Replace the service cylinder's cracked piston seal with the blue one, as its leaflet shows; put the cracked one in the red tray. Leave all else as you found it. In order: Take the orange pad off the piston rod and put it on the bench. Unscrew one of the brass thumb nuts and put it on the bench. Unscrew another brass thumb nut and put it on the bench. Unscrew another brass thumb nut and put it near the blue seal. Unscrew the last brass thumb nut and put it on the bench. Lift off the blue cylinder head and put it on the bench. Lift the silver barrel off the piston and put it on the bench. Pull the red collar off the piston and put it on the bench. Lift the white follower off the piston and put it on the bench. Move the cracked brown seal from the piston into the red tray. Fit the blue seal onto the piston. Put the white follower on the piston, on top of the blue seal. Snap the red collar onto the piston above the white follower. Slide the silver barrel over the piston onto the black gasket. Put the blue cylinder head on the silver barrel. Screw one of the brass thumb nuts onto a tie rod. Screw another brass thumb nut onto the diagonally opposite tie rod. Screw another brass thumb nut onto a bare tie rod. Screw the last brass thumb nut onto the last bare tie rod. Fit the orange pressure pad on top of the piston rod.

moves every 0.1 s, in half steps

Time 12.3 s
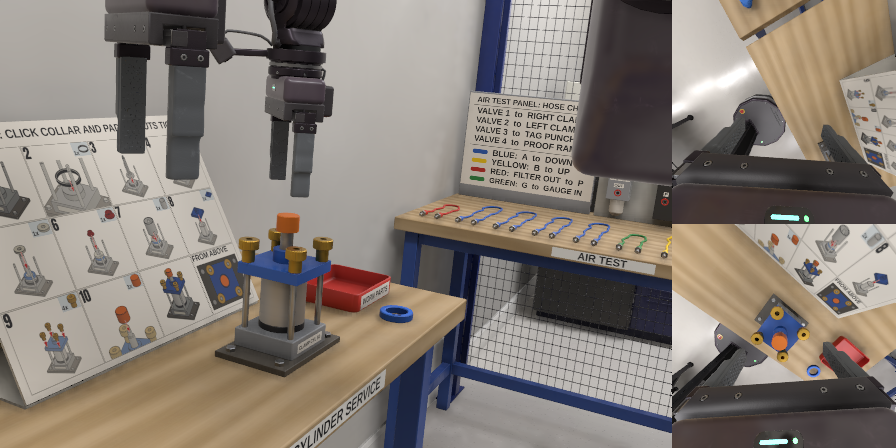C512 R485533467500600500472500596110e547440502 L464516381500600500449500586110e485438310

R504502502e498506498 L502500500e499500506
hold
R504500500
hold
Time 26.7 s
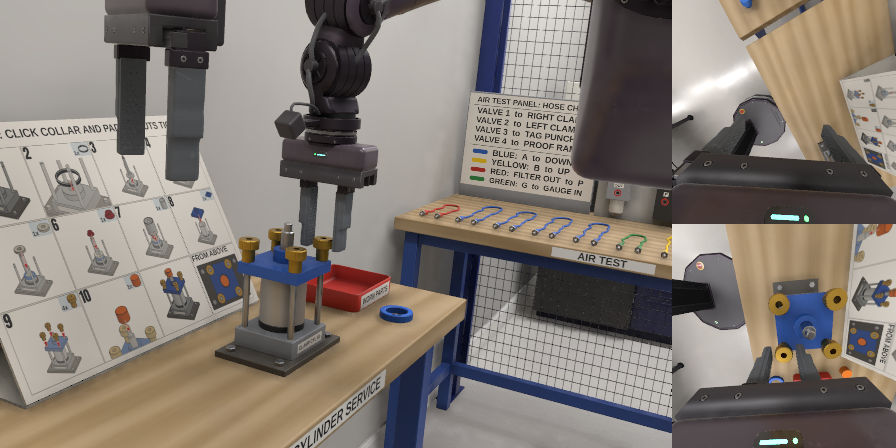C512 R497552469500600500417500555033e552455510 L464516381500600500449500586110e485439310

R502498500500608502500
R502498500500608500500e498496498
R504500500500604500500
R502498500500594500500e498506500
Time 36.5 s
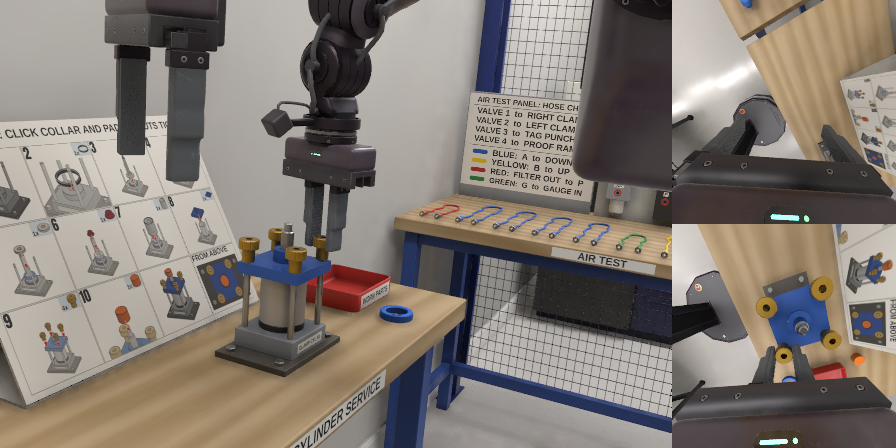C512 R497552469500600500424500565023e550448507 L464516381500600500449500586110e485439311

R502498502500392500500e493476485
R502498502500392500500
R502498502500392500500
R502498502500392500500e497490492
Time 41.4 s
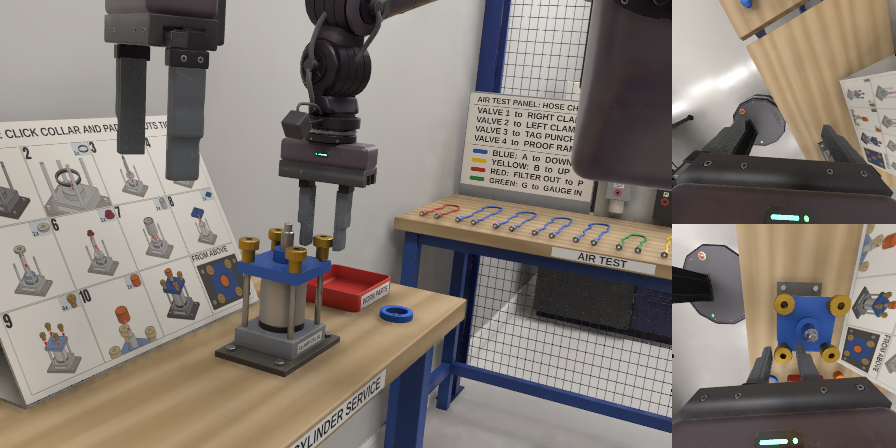C512 R497552469500600500412500547033e552455510 L464516381500600500449500586110e486439310

R504500500500608500500e496494496
R502498500500608500500
R504498500500608500500e496504498
R504498502500604500500e496496496
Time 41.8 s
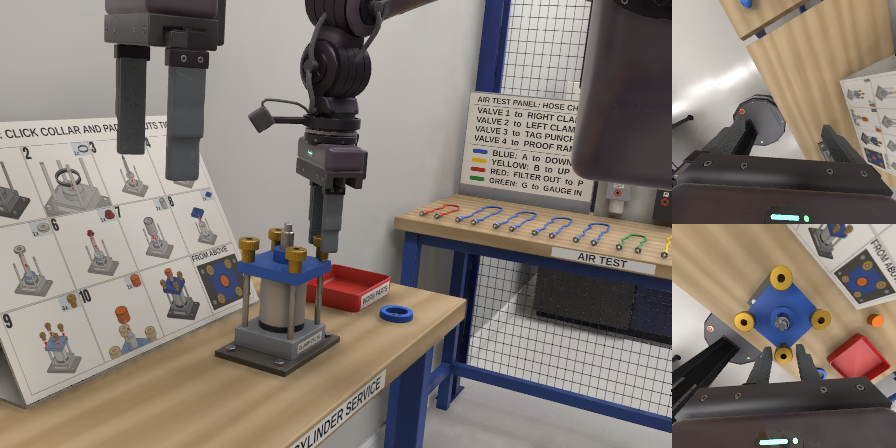C512 R497551469500600500474500597033e552455510 L464516381500600500449500586110e486439310

R502498500500594500500
R504500500500578500500
R504500500500544500500
R502500500500514502500
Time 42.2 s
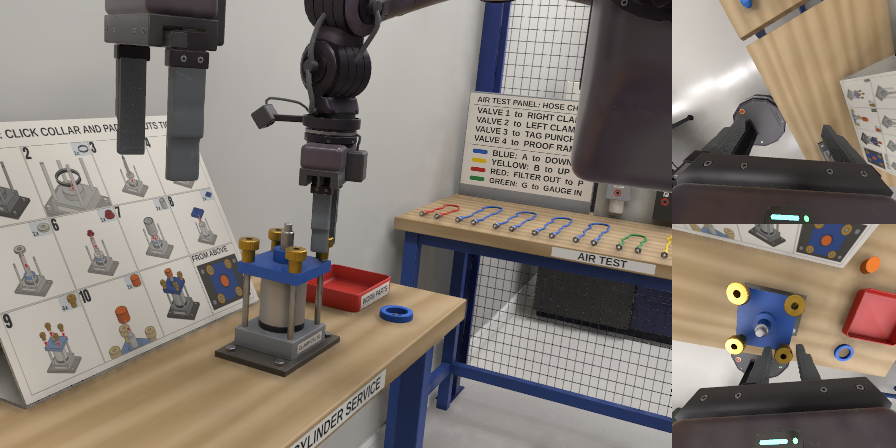C512 R497552469500600500520500598033e552457511 L464516381500600500449500586110e486439310

hold
R504498500500500500500
hold
R502498500500500500467
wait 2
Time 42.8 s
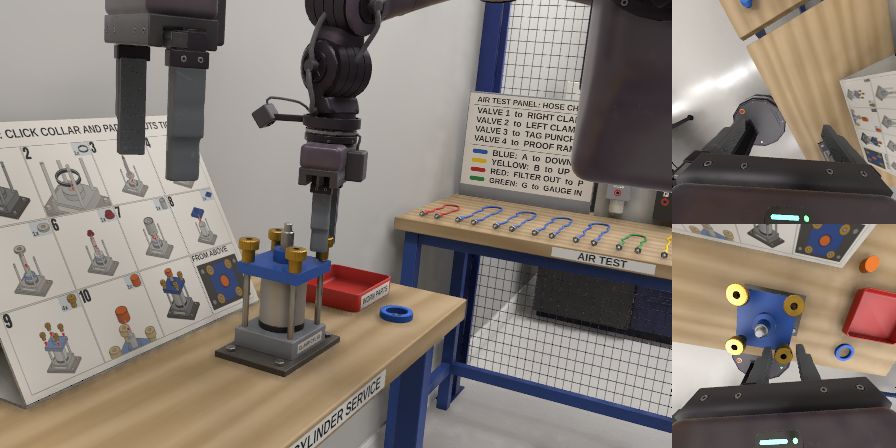C512 R497552469500600500521500598033e552457511 L464516381500600500449500586110e486439310

hold
hold
hold
R504500502500492500500
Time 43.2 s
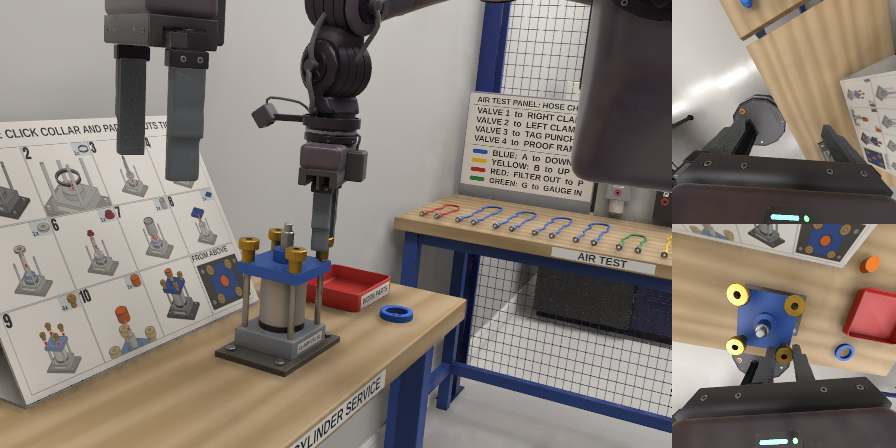C512 R497552469500600500521500598023e552457511 L464516381500600500449500586110e486439310

R504500502500454500500e495486493
R504500502500414500500
R504500502500396500500
R504500502500392500500e493480489
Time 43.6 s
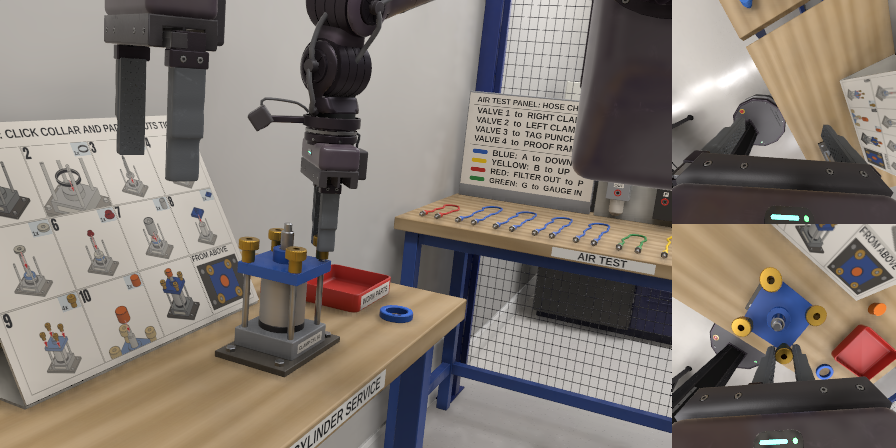C512 R497552469500600500467500594023e552454510 L464516380500600500449500586110e485439310

R504500502500392500500
R504500502500392500500e493476487
R504500502500392500500
R502500502500392500500
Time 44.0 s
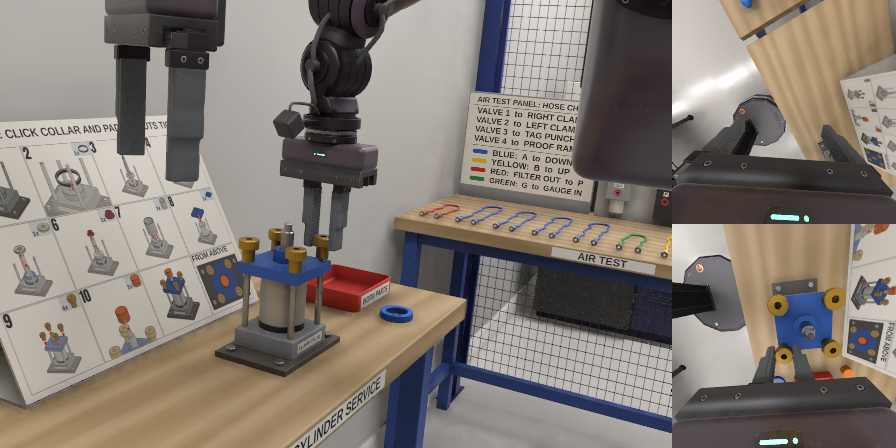C512 R497551468500600500413500549023e551448508 L464516380500600500449500586110e485439311

R502500502500392500500e491474483
R502500502500394500500
R502500502502392500500
R502500502502392500500
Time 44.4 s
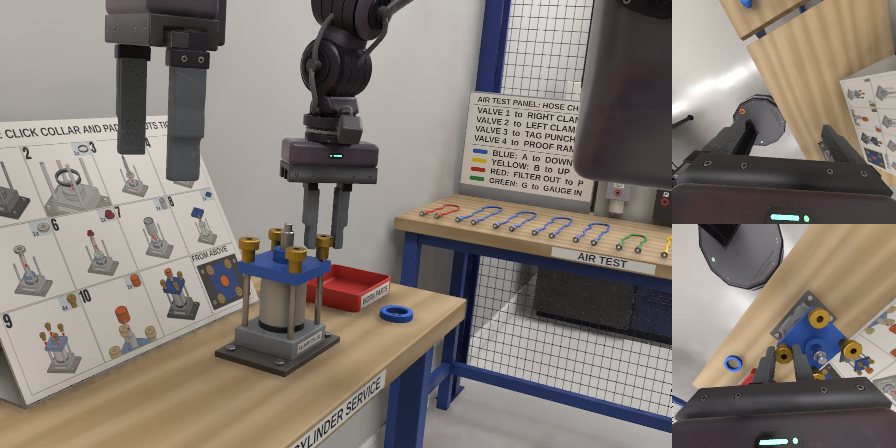C512 R497551468500600500409500459023e550443505 L464516380500600500449500586110e485439311

R502500502500392500500e497492494
R502500502500392500500e498504500
R502498502500394500500e498502500
R502498502500394500500e498502500
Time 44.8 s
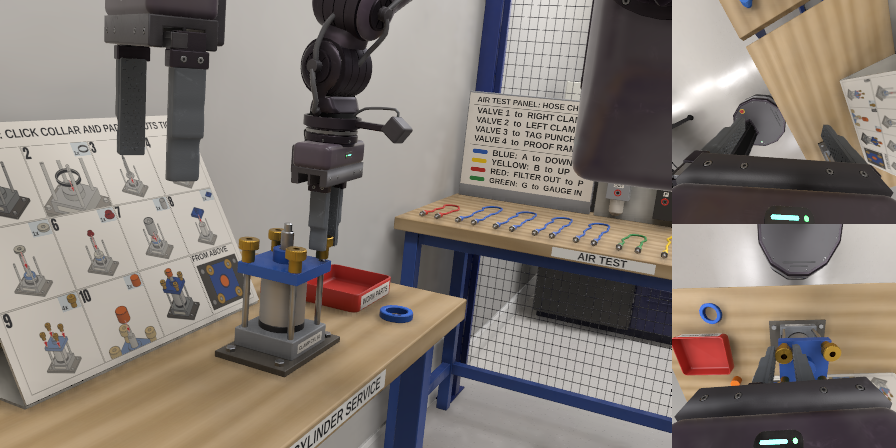C512 R497551469500600500468500405023e550442504 L464516381500600500449500586110e485439311

R502498502500392500500e496498496
R502498502500392500500e498504500
R502498502500392500500
R502498502500392500500e496502498
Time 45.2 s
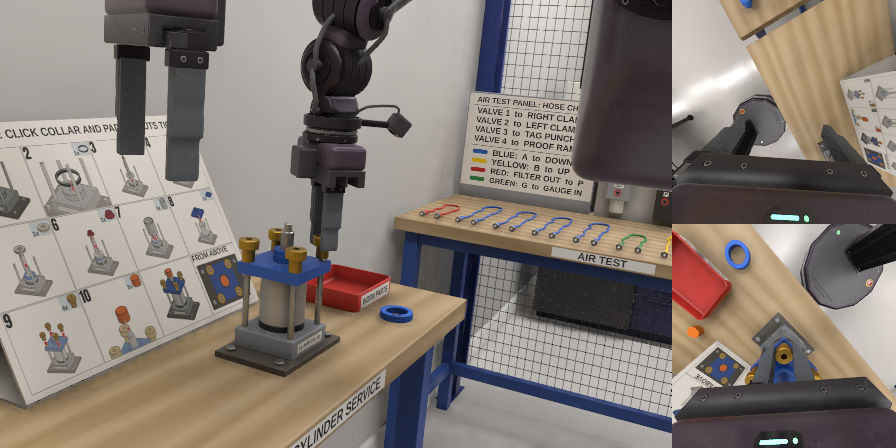C512 R497551469500600500539500408023e550441504 L464516380500600500449500586110e485439310

R502498502500392500500e496502498
R502498500500394500500e496502498
R502498500500394500500e496502498
R502498500500394500500e498504500
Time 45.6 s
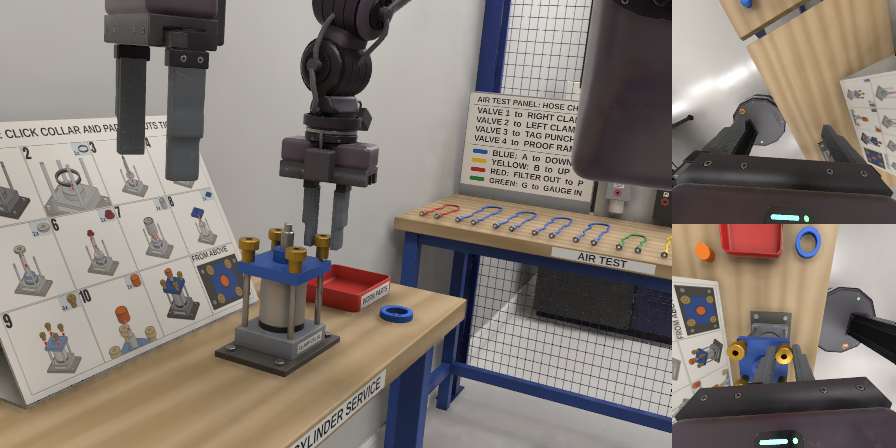C512 R497551469500600500597500476023e550442504 L464516381500600500449500586110e485439310

R502498500500404500500e498504500
R502498500500422500500
R502498500500454500500
hold
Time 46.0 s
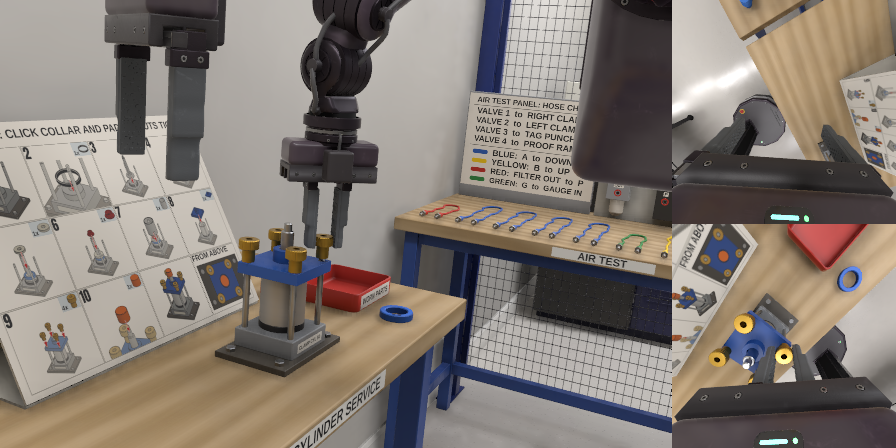C512 R497551469500600500595500530023e550441504 L464516381500600500449500586110e486439310

hold
hold
R502498500500500500510
hold
hold
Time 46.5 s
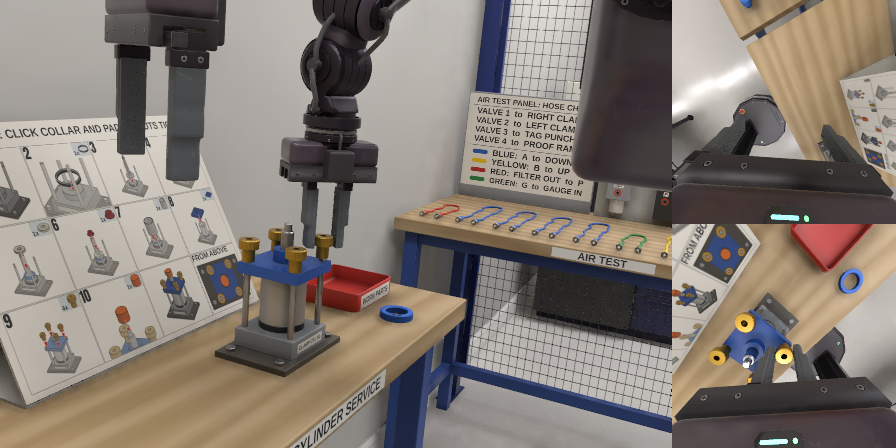C512 R497551469500600500594500533033e550441504 L464516381500600500449500586110e486439310

hold
R504500500
hold
R504500500500526500500
R504500500500568500500
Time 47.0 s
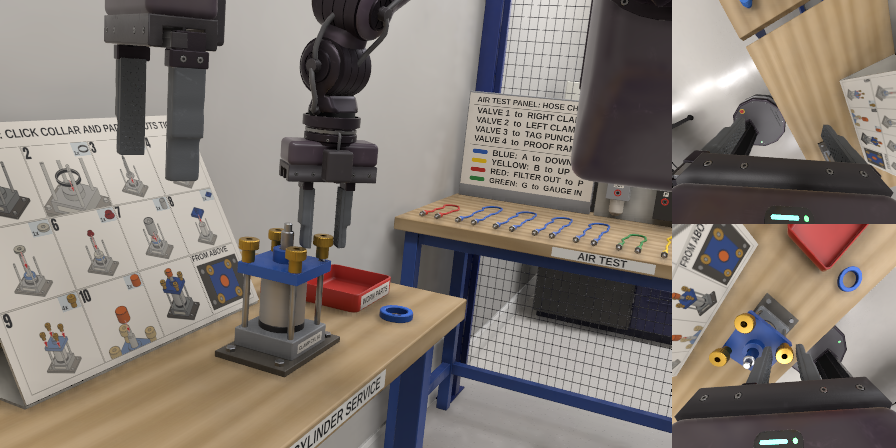C512 R497551469500600500597500525033e550442504 L464516381500600500449500586110e486439310

R504500502500598500500
R504500502500606500500
R502498500500606502500
R502498500500608502500e501520508
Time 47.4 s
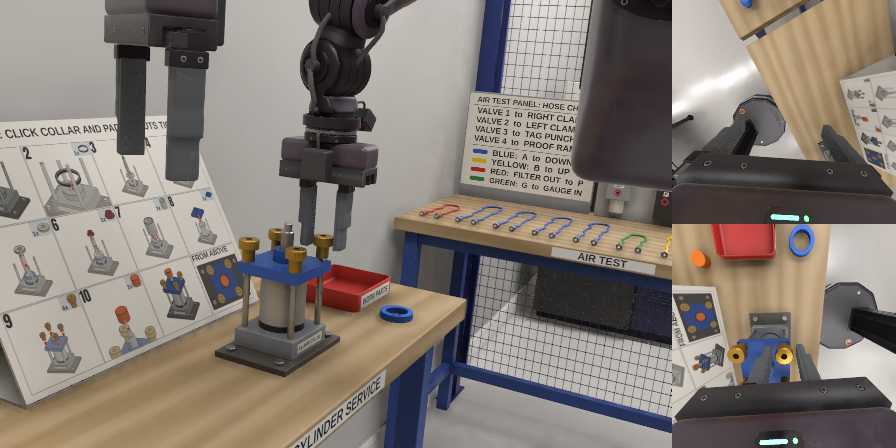C512 R497551469500600500587500450033e551448507 L464516381500600500449500586110e486439310

R504500500500608500500
R502500500500608500500
R502500500500608500500
R502498500500606500500
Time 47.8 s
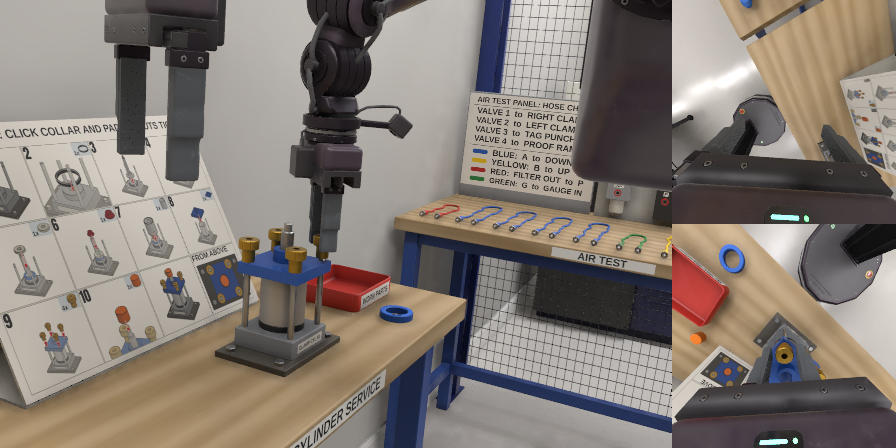C512 R497551469500600500521500402033e551453510 L464516381500600500449500586110e486439310

R502498500500606500500
R504500500502608500500e496500498
R504500500502608500500
R502498500500606502500e498498498
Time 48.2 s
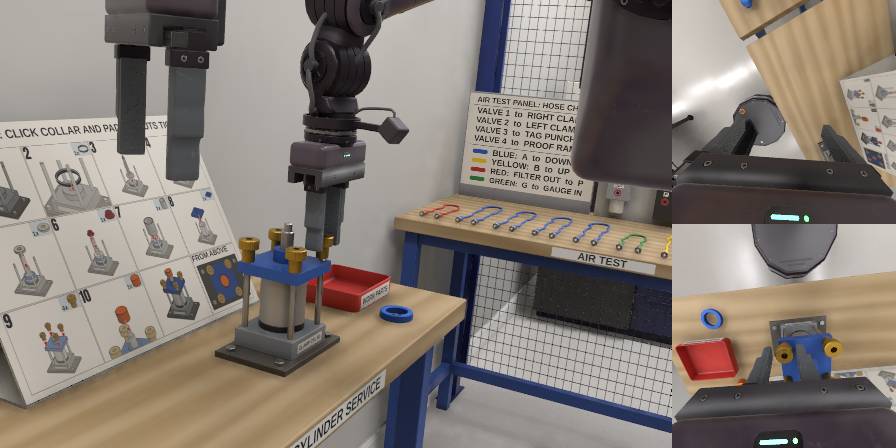C512 R497551469500600501443501418033e551455510 L464516381500600500449500586110e486439310

R504500500500606502500e498496498
R504498500500608500500
R502500500500608500500e496500498
R502500502500608500500e496496496
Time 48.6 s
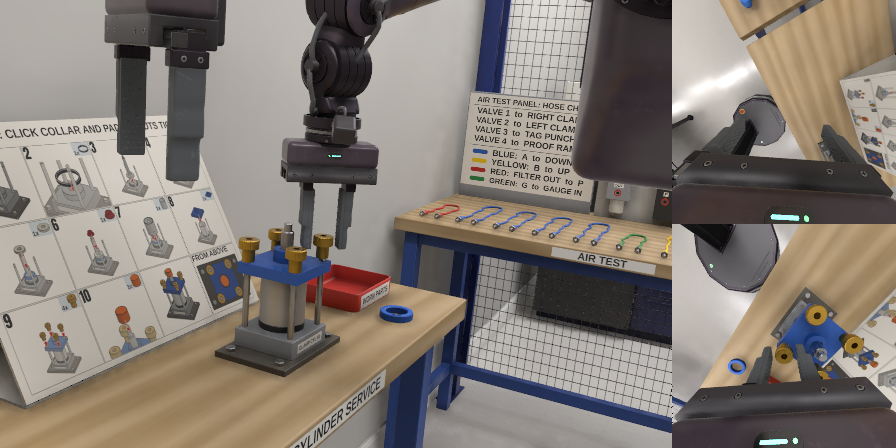C512 R497552469500600500403500477033e552455510 L464516381500600500449500586110e485439310

R502498500500606500500
R504498500500608500500e496502498
R504498500500608500500e496498498
R502498500500608502500e496494496
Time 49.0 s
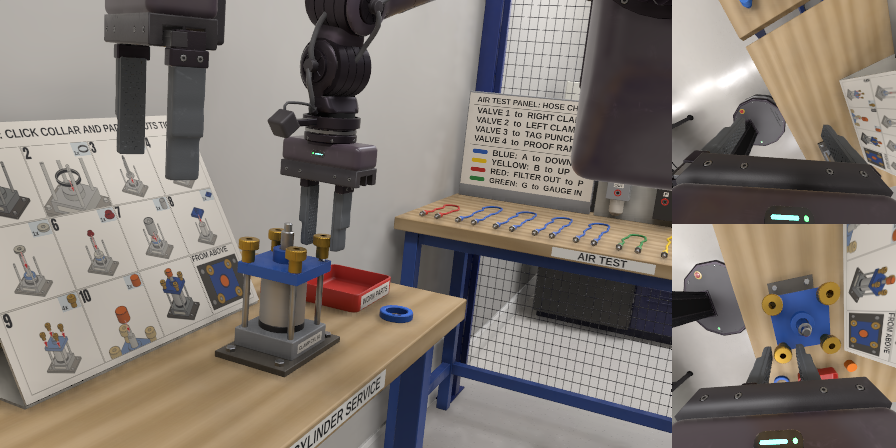C512 R497551469500600500423500564033e552455510 L464516381500600500449500586110e485438310

R504500500500608500500e498498498
R502500500500606500500
R502500500500600500500e498502500
R504500500500588502500e496494496
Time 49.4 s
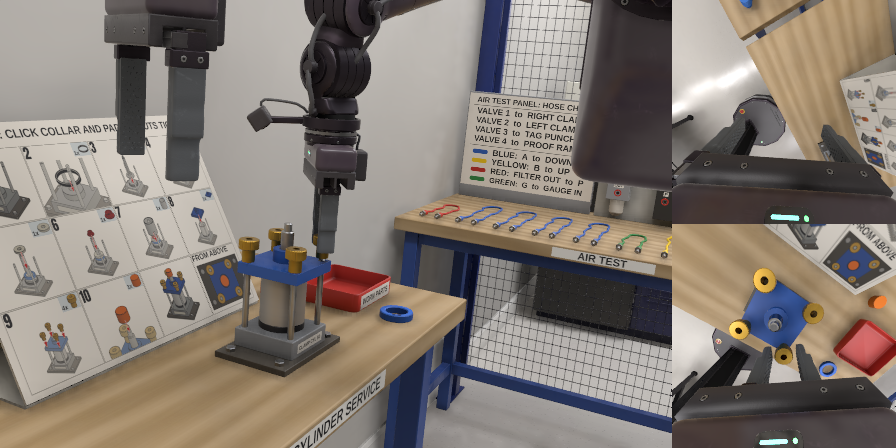C512 R497552469500600500492500600033e551455510 L464516381500600500449500586110e486439310

R502498500500562502500
R504498500500528500500
hold
hold
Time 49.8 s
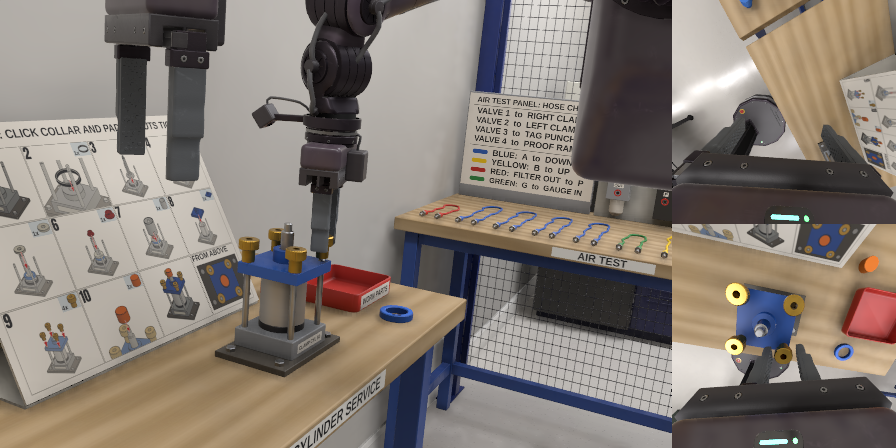C512 R497552469500600501521499598033e552455510 L464516381500600500449500586110e486439310

R502500500500500500467
hold
hold
hold
hold
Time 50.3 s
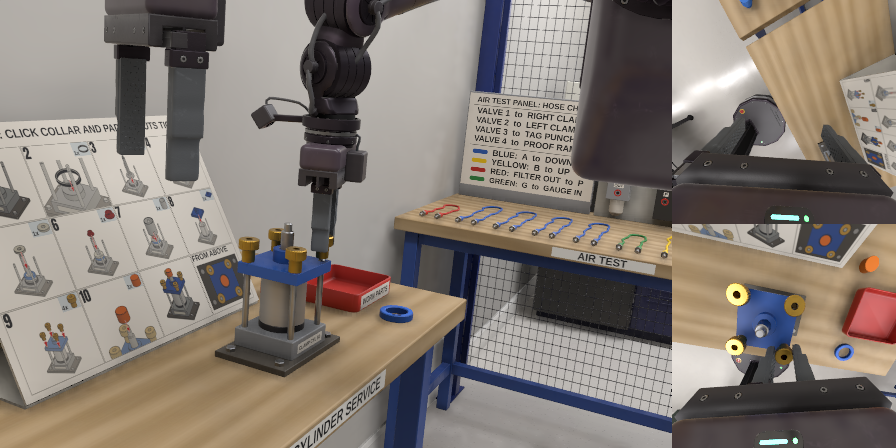C512 R497552469500600501521499598024e551455510 L464516381500600500449500586110e486439310

hold
R504498502500492500500
R504498502500454500500
R504498502500414500500e495482491
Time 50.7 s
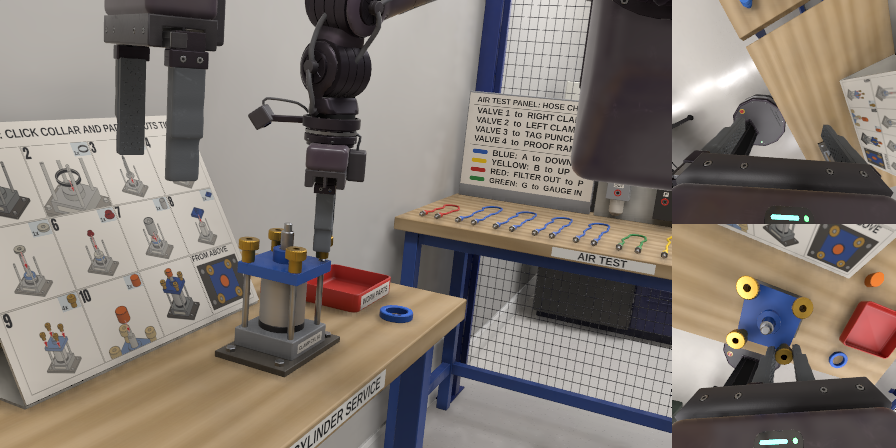C512 R497552469500600500497500600023e551455510 L464516380500600500449500586110e486439310

R504498502500396500500
R504498502500392500500e495476490
R504498502500390500500
R502498502500390500500e493474485
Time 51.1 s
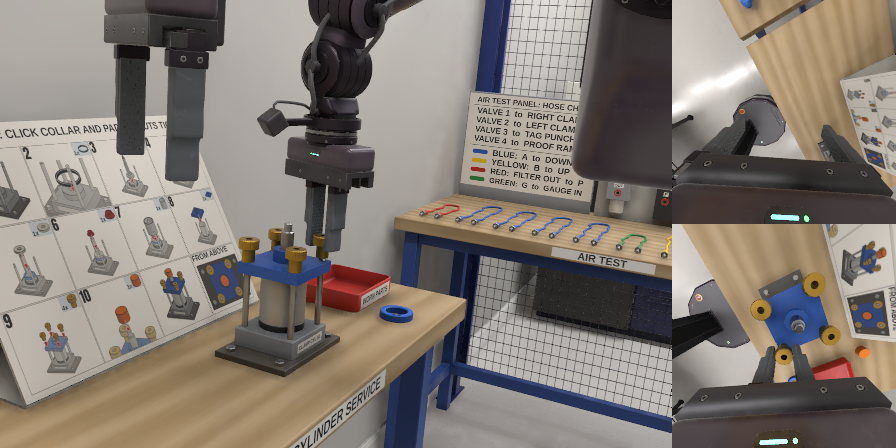C512 R497552469500600500425500566023e551450508 L464516380500600500449500586110e485439310

R502498502500392500500
R502498502500392500500
R502498502500392500500e493472483
R502498502500392500500
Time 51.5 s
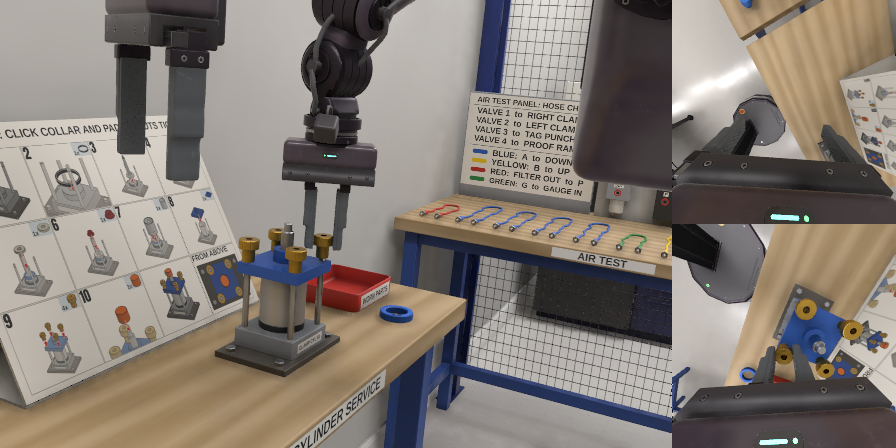C512 R497552468500600500401500489023e550444505 L464516381500600500449500586110e485439311

R502498502502392500500e493486487
R502498502502392500500
R502498502500392500500e496500498
R502498502500392500500e496502498
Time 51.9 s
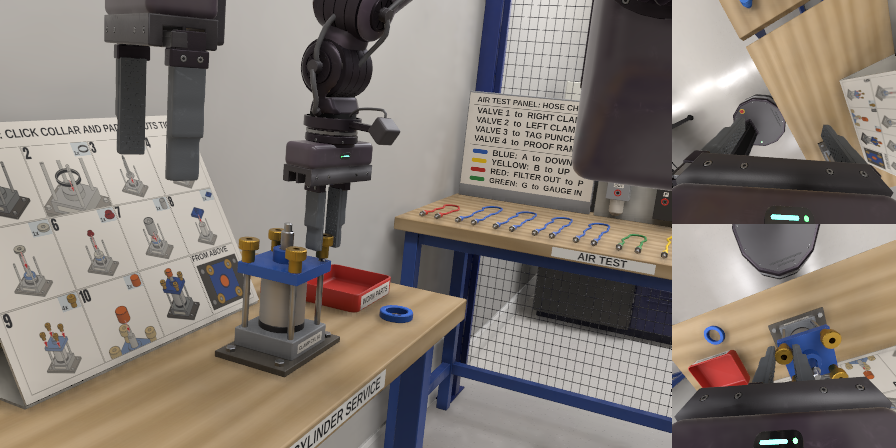C512 R497552469500600500433500426023e550441504 L464516381500600500449500586110e485439311

R502498502500392500500e496504498
R502498502500392500500e496502498
R502498502500394500500e496502498
R502498502500394500500e496502498
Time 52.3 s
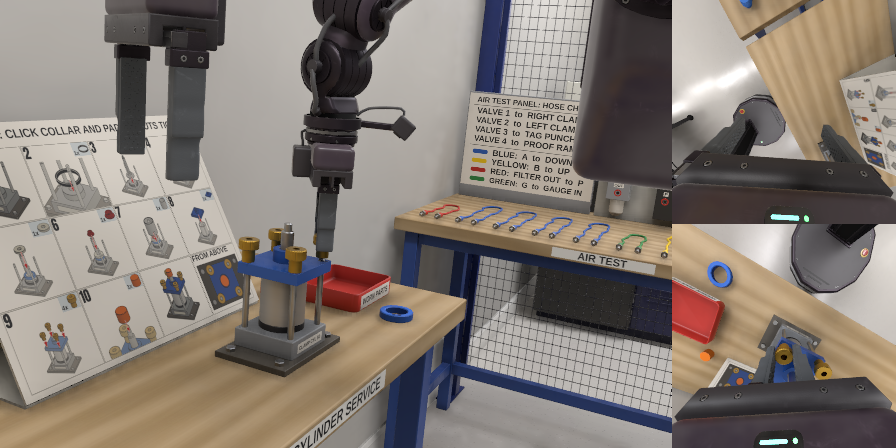C512 R497552469500600500519500402023e550441504 L464516381500600500449500586110e485439311

R502498502500392500500e498508502
R502498502502392500500
R502496502500392500500e496498496
R502496502500392500500e498498498
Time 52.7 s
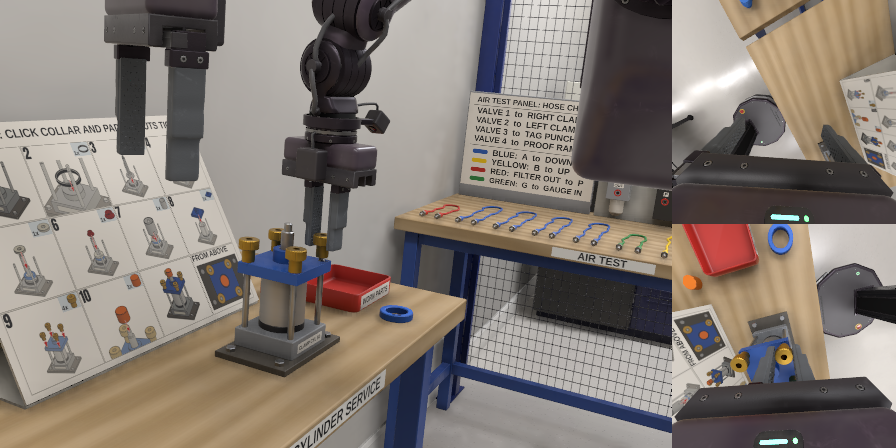C512 R497551469500600500585500448023e550441504 L464516381500600500449500586110e485439310

R502494500500392500500e498500498
R502494500500396500500e498498498
R502496500500406500500
R504496500500422500500
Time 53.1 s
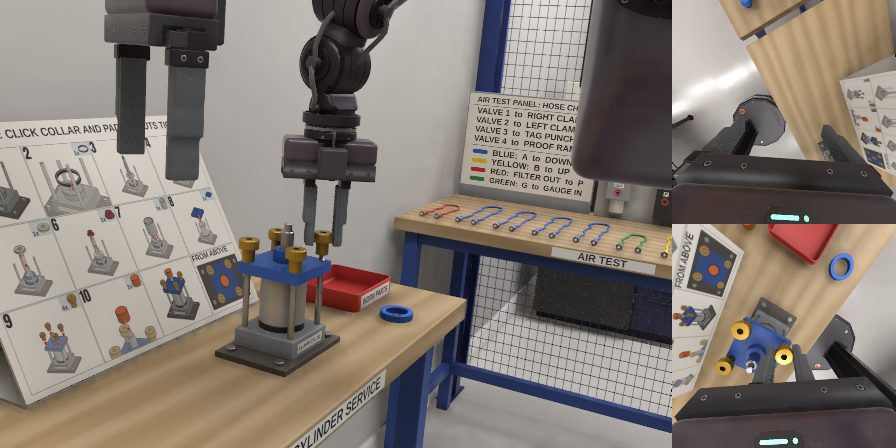C512 R497551469501600500598499520023e550440503 L464516381500600500449500586110e485439310

R504496500500454500500
hold
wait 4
R504500500
hold
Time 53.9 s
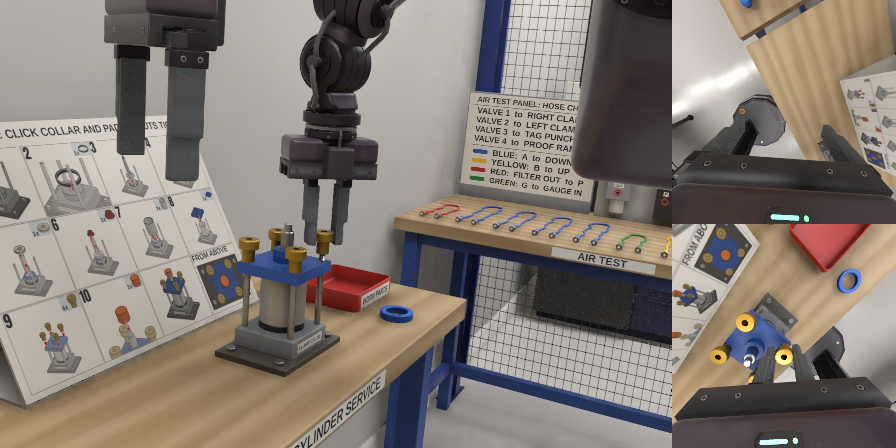C512 R497550469501600500595499532023e549438502 L464516381500600500449500586110e485439310

hold
hold
R502476500
R502452498500506502500
R503424494500538502500
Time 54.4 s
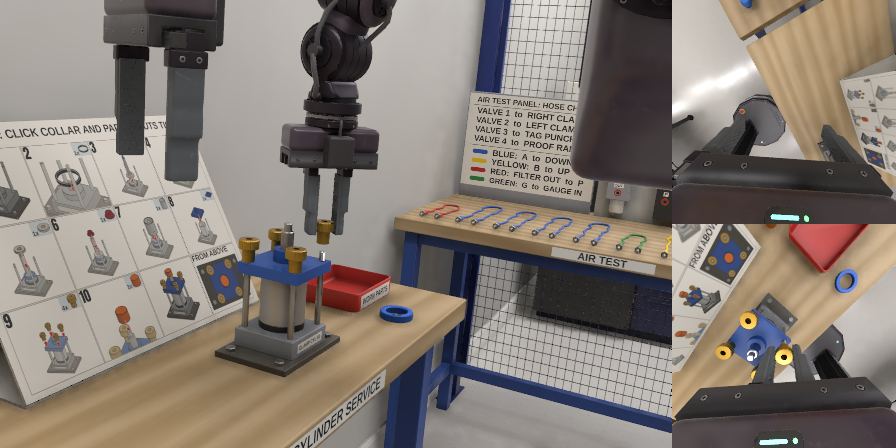C512 R497546469500600500595500531023e552436503 L464516381500600500449500586110e485439310

R501406484500574500500
R498408460500590500500
R494430433500590500500
R492470415500592498500
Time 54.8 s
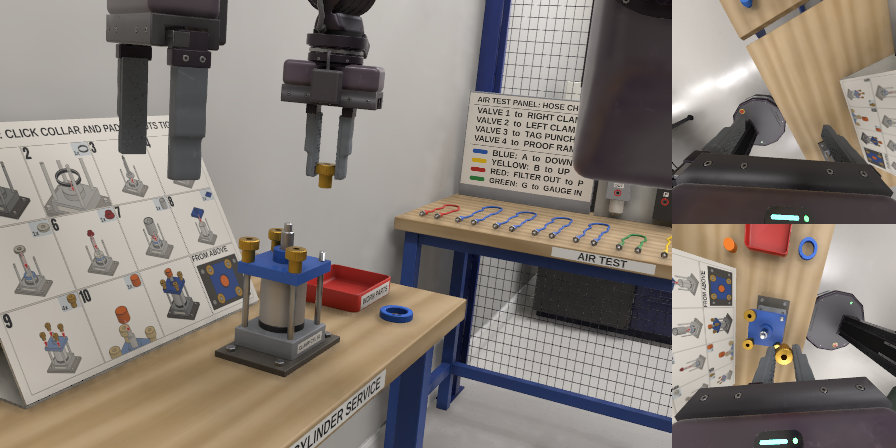C512 R496527460499600500595501469023e553431501 L465516381500600500449500586110e485439310

R488510405500592500500e439522458
R490548413500592500500e435540460
R494574429498594502500e439560466
R496590449498594502500
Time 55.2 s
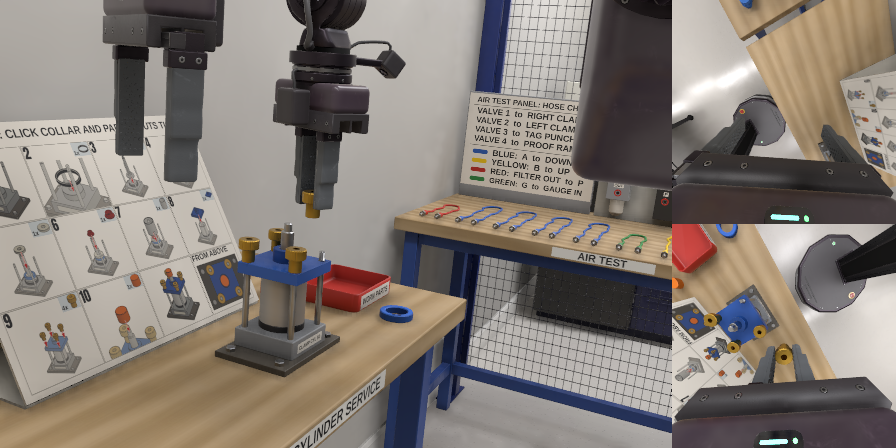C512 R493536441501600500552500414023e540440493 L464516380500600500449500586110e485439311

R499598466500592502500
R500604478500592502500
R501606484500592502500
R501604490500590502500
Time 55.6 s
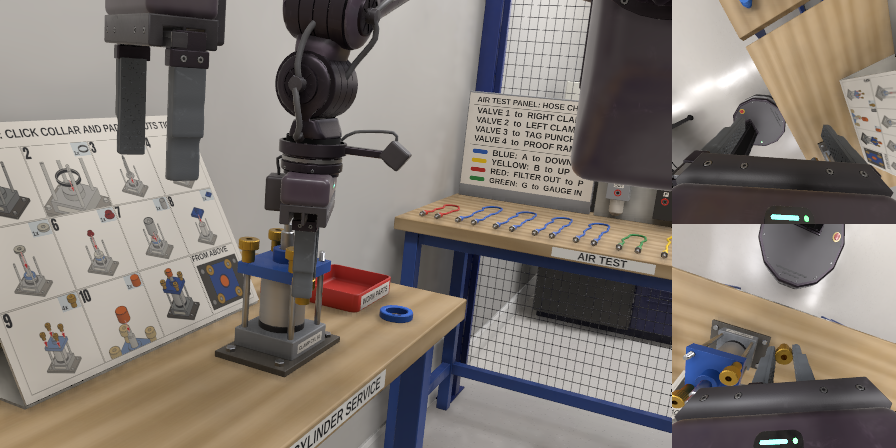C512 R493556435501600500492500400023e532458489 L464516381500600500449500586110e485439311

R503598494500586502500
R504580498500570500500
R502562500500552500500
R502546502500530502500
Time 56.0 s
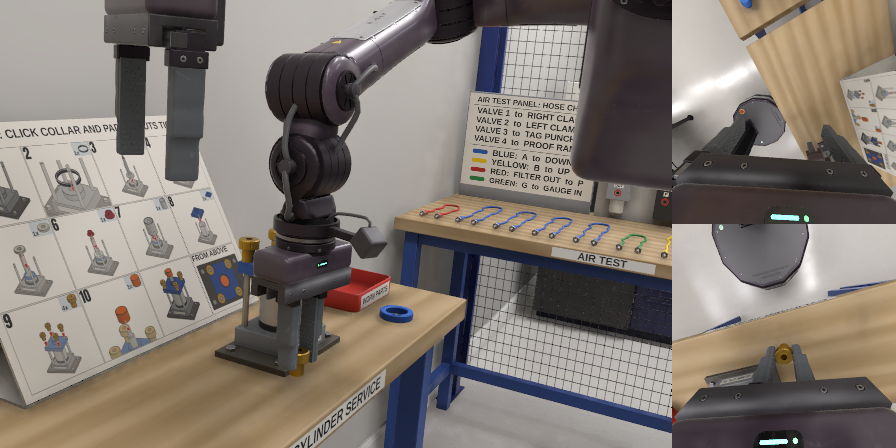C512 R492577434501600500435500424023e530474488 L464516381500600500449500586110e485439311

R504532502
R504514502
R502502500
R502500500
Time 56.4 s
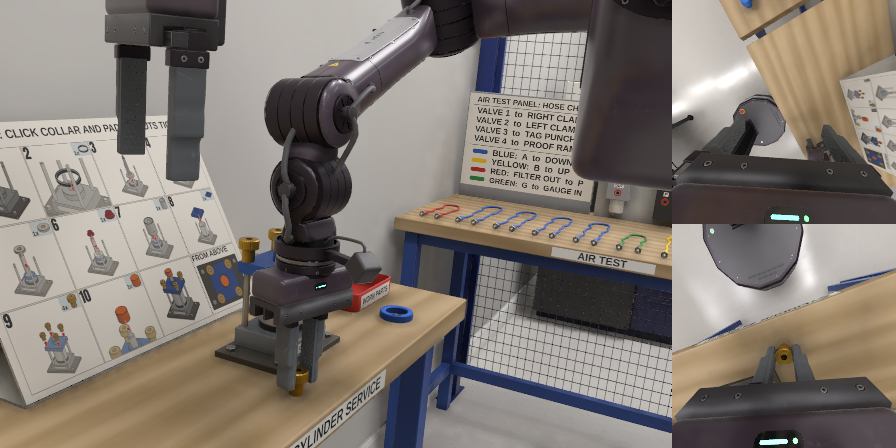C512 R493582434500600500432500427023e530477487 L464516381500600500449500586110e485439311

hold
R502500500500500500515
hold
hold
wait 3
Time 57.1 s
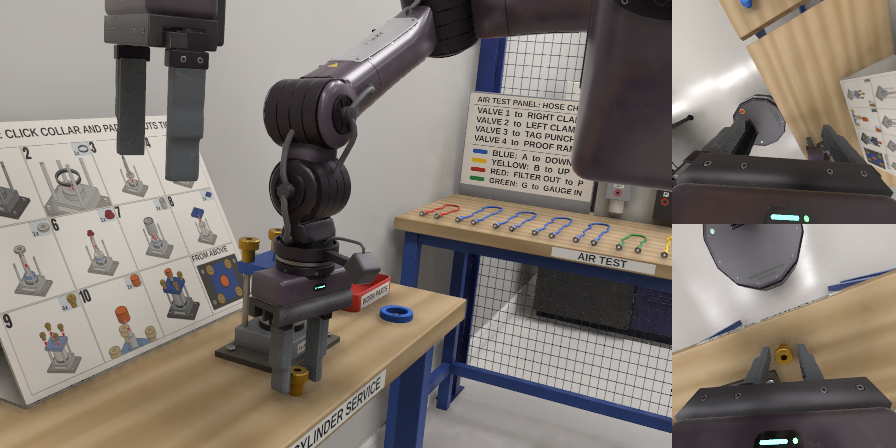C512 R492582434500600500432500427038e530477487 L464516381500600500449500586110e485439311

R502494500
R504476500e496480498
R504454500500506500500e498470502
R502440502500536500500
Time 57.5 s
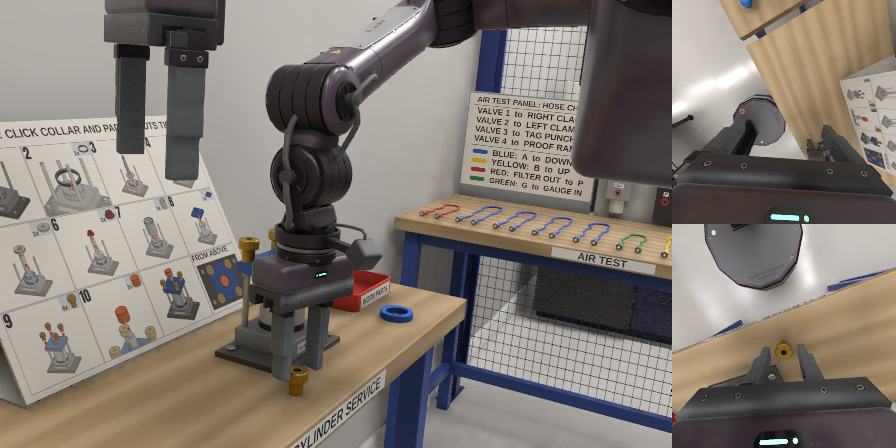C512 R492577434500600500430500428038e530473488 L464516381500600500449500586110e485438311

R502436504500570500500
R497434510500586500500e505470512
R495434514500588500500e502438502 Le500502504
R492434517500586500500e504428500
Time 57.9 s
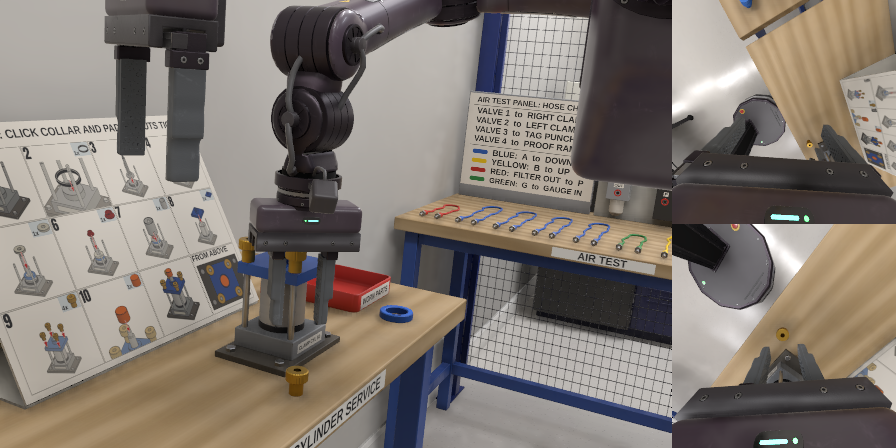C512 R492564435500600500404500472038e532465491 L464516381500600500449500586110e486438311

R488438521500586500500e508432501
R485444529500588500500e510448503
R481448536500588500500e512460505
R476454542498588500500e513472509
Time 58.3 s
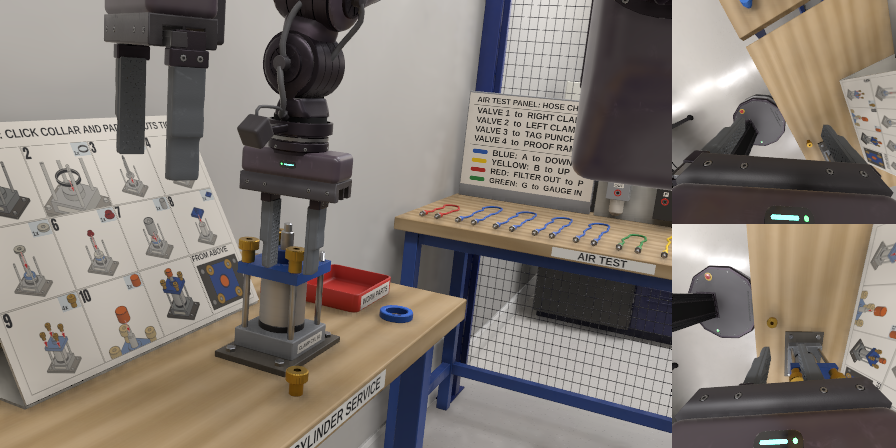C512 R488550442499600500411499545038e535453492 L464516380500600500449500586110e486438311

R474462546498586500500e511476507
R471468550500586500500e510480505
R469474553500588500500e506484501
R469484553500588500500e502500502
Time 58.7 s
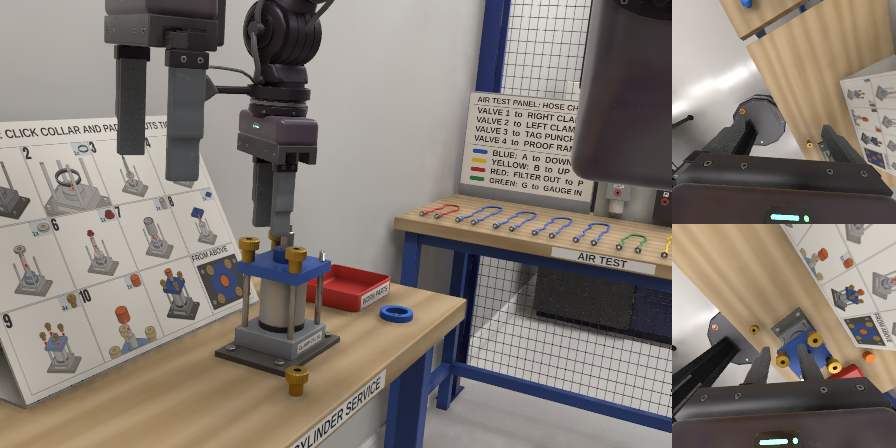C512 R481543453500600500459500591038e537448494 L464516381500600500449500586110e486438311

R471494552500584500500e498504500
R478514540500576500500e494508495
R488530527500564500500e490524497
R497536512500538500500e490530499
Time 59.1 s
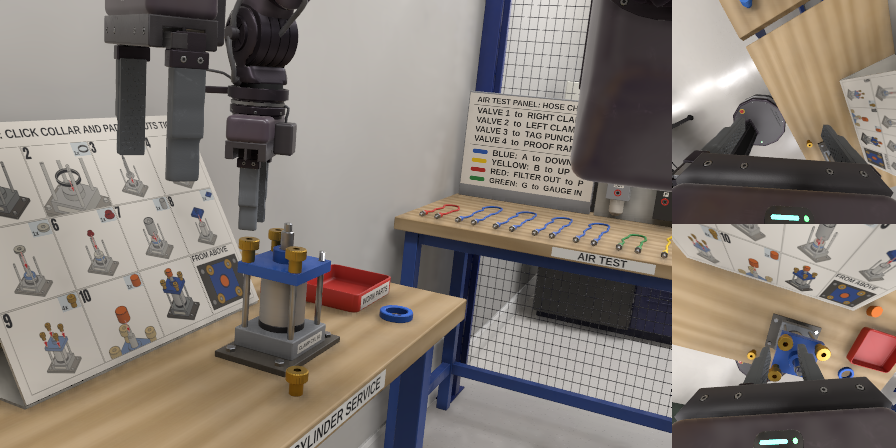C512 R475544461500600500510500599038e537450494 L464516381500600500449500586110e486438310

R500532504e492522497
R504526500e492516495
R504516500
R504508500
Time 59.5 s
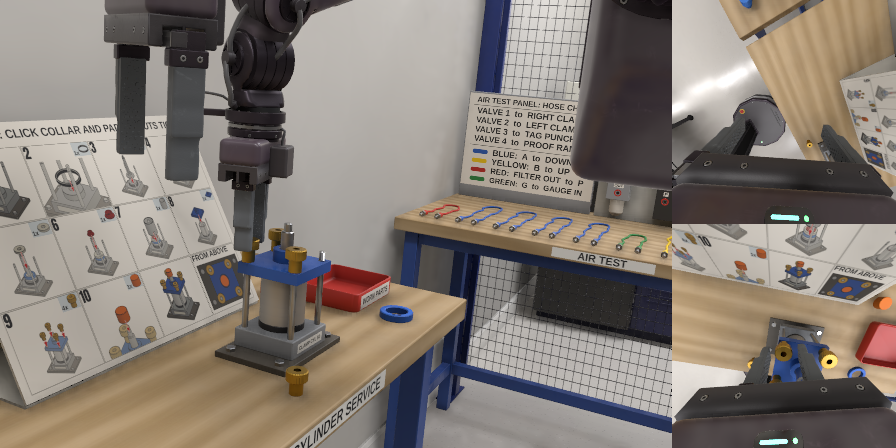C512 R475551462500600500521500598038e536454494 L464516381500600500449500586110e486438310

hold
hold
hold
R502498500500500502462
hold
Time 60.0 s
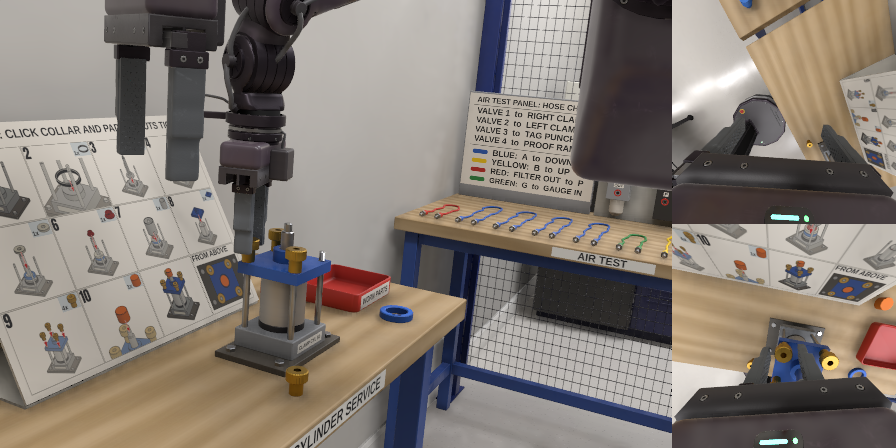C512 R475552462500600500521500598038e536454495 L464516381500600500449500586110e486438310

R504498500500500500500
hold
hold
hold
